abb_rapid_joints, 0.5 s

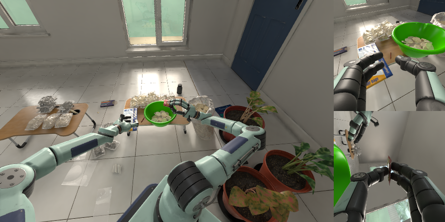R joints 113 75 69 90 12 83 -158, 442 -616 498, 80 47 37, -31 -20 93, 0, tips 0 -12 176, 15 11 178, -15 11 177. L joints -13 82 38 80 34 -14 -1, 631 -399 385, 34 -80 -50, -92 -39 -1, 30, tips 0 27 177, 15 -26 178, -15 -25 178. Torso joints 8. Camera 23 -63 1098, 46 -55 -69, -77 -64 0
T_ROB_R: MoveAbsJ [112.6,75.3,68.6,90.1,12.1,83.1,-157.7], vmax, fine, tool0;
T_ROB_R: g_MoveTo 0.2;
T_ROB_R: Set_thumb [0.0,-11.8,175.8];
T_ROB_R: Set_index [15.2,10.6,177.6];
T_ROB_R: Set_middle [-15.2,11.1,177.5];
T_ROB_L: MoveAbsJ [-12.6,81.6,37.8,79.9,33.6,-13.5,-0.8], vmax, fine, tool0;
T_ROB_L: g_MoveTo 29.9;
T_ROB_L: Set_thumb [0.0,26.9,176.7];
T_ROB_L: Set_index [15.2,-25.6,177.7];
T_ROB_L: Set_middle [-15.2,-25.5,178.0];
Set_torso [7.7];

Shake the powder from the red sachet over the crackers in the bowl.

T_ROB_R: MoveAbsJ [114.1,66.7,66.1,94.0,23.2,62.0,-153.6], vmax, fine, tool0;
T_ROB_R: g_MoveTo 0.0;
T_ROB_R: Set_thumb [0.0,11.1,163.9];
T_ROB_R: Set_index [15.2,-7.0,169.7];
T_ROB_R: Set_middle [-15.2,-6.6,169.5];
T_ROB_L: MoveAbsJ [-3.4,69.4,42.3,98.8,36.2,-18.2,0.1], vmax, fine, tool0;
T_ROB_L: Set_thumb [0.0,27.0,176.7];
T_ROB_L: Set_index [15.2,-25.7,177.7];
T_ROB_L: Set_middle [-15.2,-25.1,177.9];
Set_torso [6.8];
